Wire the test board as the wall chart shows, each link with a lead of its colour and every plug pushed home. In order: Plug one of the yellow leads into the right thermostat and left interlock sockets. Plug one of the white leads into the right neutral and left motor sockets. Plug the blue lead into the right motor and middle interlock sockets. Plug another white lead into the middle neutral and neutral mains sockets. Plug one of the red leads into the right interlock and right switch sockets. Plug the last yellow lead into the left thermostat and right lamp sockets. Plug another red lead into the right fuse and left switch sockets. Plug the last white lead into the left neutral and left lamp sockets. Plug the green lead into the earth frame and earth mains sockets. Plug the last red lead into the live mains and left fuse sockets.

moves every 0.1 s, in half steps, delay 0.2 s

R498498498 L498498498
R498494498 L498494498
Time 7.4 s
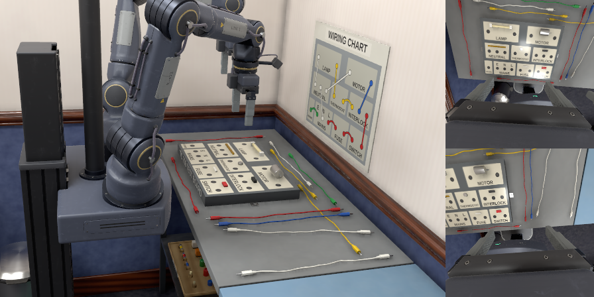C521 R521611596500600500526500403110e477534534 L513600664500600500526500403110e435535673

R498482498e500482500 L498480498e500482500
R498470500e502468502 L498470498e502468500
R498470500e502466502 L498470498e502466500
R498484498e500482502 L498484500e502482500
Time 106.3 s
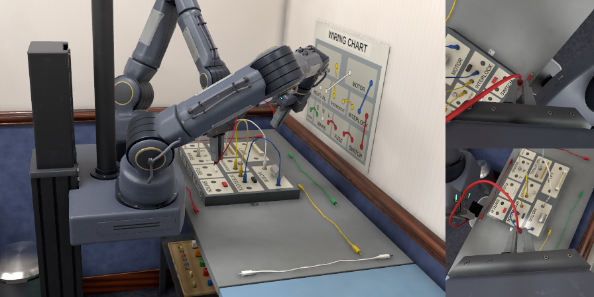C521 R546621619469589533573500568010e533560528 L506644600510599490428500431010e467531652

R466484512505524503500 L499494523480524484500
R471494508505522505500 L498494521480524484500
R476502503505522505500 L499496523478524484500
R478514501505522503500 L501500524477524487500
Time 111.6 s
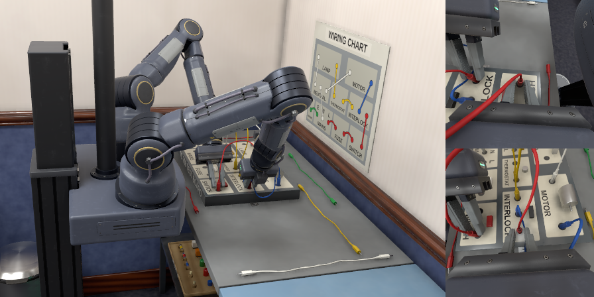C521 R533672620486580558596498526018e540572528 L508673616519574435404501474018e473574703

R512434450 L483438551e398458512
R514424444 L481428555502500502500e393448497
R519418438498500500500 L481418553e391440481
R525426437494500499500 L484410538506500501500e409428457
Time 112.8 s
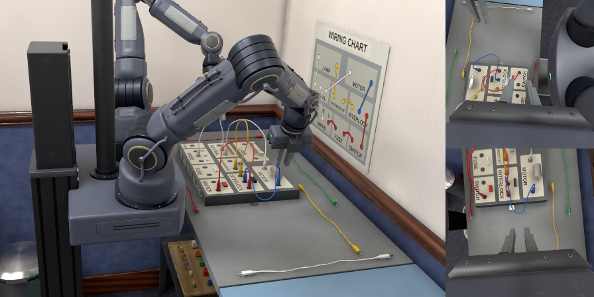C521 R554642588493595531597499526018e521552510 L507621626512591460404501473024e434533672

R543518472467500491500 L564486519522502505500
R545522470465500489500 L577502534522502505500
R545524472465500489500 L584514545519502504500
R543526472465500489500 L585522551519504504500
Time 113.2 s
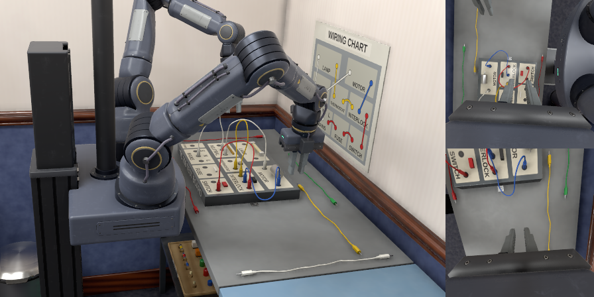C521 R563646582499600507597499526018e525553519 L521618630507597475403500475024e452541683

R541526473465500491500e529524549 L585528553521504504500
R541526473465500491500e529528549 L582528547521502504500
R543528472465500489500 L580526540524502505500
R543528472465500489500 L574526531526504505500
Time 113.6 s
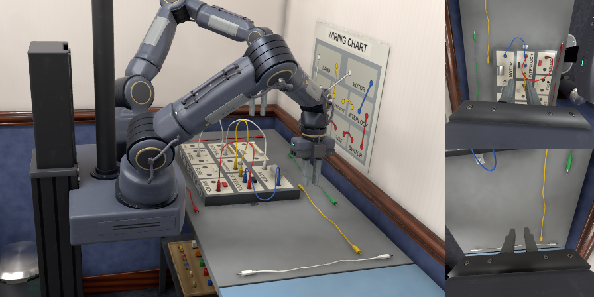C521 R573652576505598481596500526018e531557530 L540624641502600490403500477024e472550685

R541528473465500489500 L567526524528504504500
R541528474465500489500 L562528521528502504500
R540528477465500489500 L557530518526502505500
R540528475465500489500 L553536517526502505500
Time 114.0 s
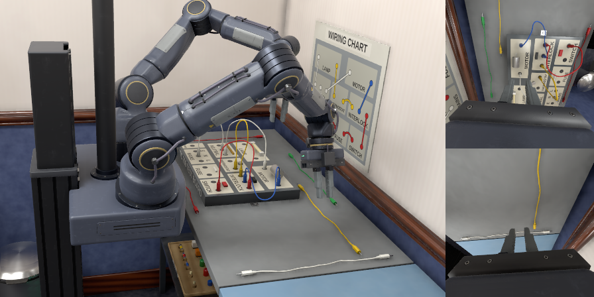C521 R583659570512589455596500526018e536564543 L556630647498599510402500479024e490557677

R540526475463500490500 L549544518528502504500
R540526475465500489500 L547554518528502504500
R538528475465500491500 L547564520528504504500
R534532478470500492500 L546568521528504504500
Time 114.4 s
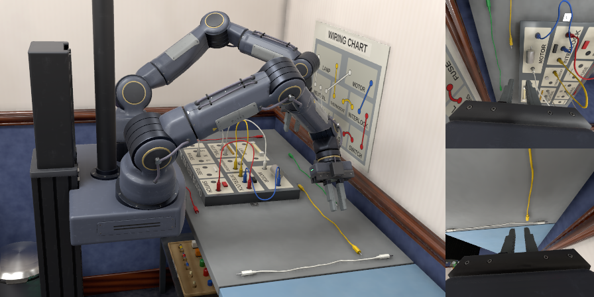C521 R592665565518572433597500526018e540576556 L568640651494595530402500480024e503565667

R525534482476500493500 L542568522528504504500e553568453
R514530489487500495500 L533554517523502503500
R505528495495498497500 L519532510515502501500
R500522498498498498500 L509514504508502500500
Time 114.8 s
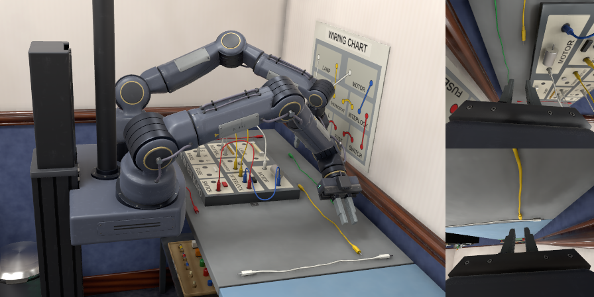C521 R598672561521558421597500526018e542588564 L577654655491587548402499482024e514578657

L502504502
hold
hold
hold
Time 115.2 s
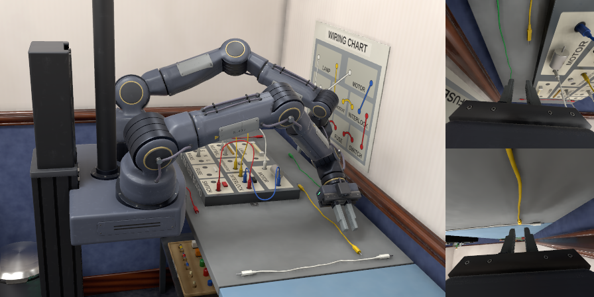C521 R599675561522557421596500527018e543591565 L579656656491585552401500483024e516581655

hold
hold
R498500500
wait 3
R504504479
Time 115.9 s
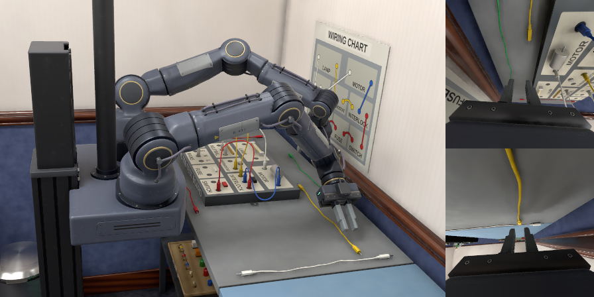C521 R599675561522557421596500527018e543591565 L579656656491585551401500483024e515581655

R507510459500502500500
R512514450e512510469
R510514455
R507518468
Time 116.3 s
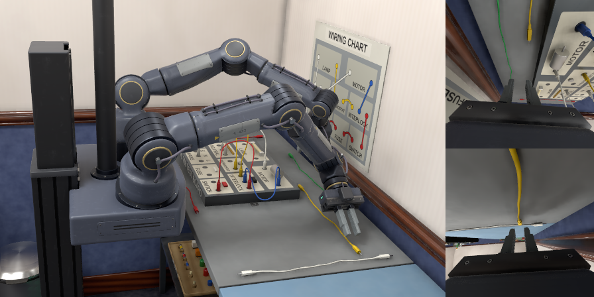C521 R600677554521557421597500526018e544591561 L579656656491585551401500483024e515581655

R503522485
R499520494
R498514498
R498510500
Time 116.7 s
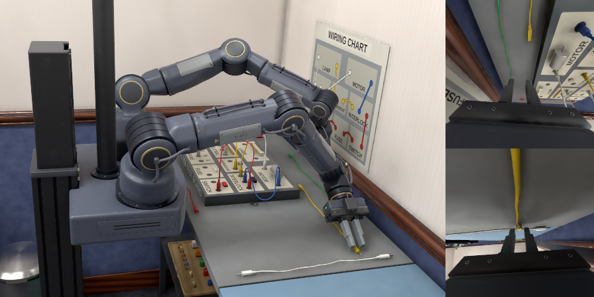C521 R602682550521557421597500526018e545594559 L579656656491585551401500483024e515581655

R498506500
hold
hold
hold
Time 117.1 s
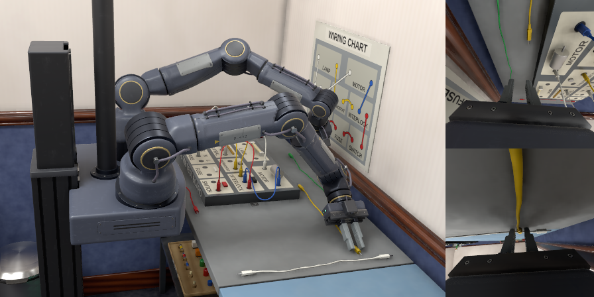C521 R602683550521557420597500526019e545596560 L579656656491585551401500483024e516581655

R498504500502500500481
hold
hold
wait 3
R500496500504498501500 L499500496
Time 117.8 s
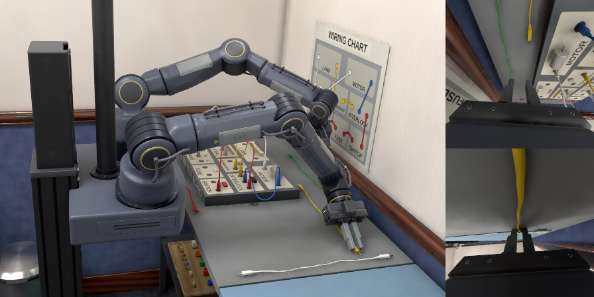C521 R601683550521557420597500525011e545596560 L579656656491585551401500483024e516581655

R500482502506498501500 L498502492504500499500
R498472502513500501500 L497504486506502501500
R495474507522500505500 L497506484506502501500
R495482507528500508500 L499508484506502501500
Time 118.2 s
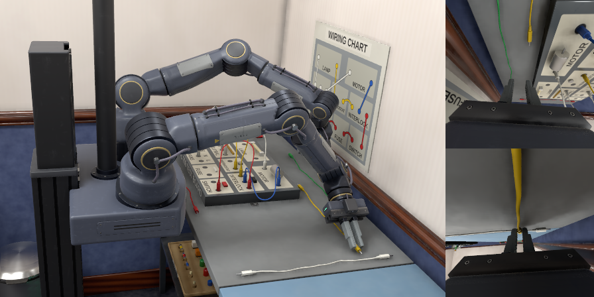C521 R602680550521561424597499526011e545591557 L579657654491584554401500484024e516581653

R496488509533500509500 L499508484506502501500
R496490511535500509500 L499508484506502501500
R496492511535500509500 L497506486
R496492509535500509500 L497506484504502501500
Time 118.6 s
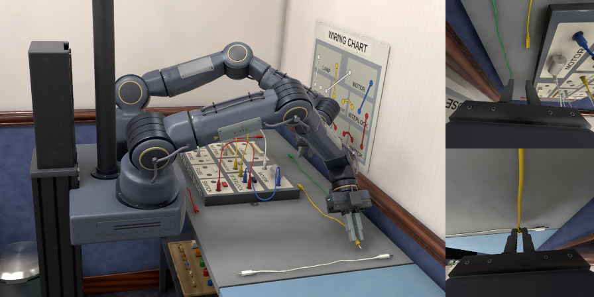C521 R601677552517578440597500526011e545582547 L579659651491581558401500485024e518583649

R494492510535500509500e499490441 L497508486506502501500
R494492511535500511500 L499508484508502500500
R496492511535500511500 L498508482506502501500
R496492509533500509500 L498510482506504501500
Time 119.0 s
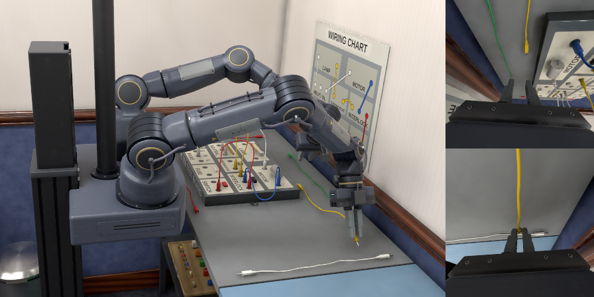C521 R600676555510592463597500526011e544579534 L579661648492579561401500487024e519585645

R494492510533500509500 L498510482508504500500
R494490510535500509500 L497512478508504500500
R496492511535500509500 L497512476510504500500
R496492511535500509500 L496514472513504501500
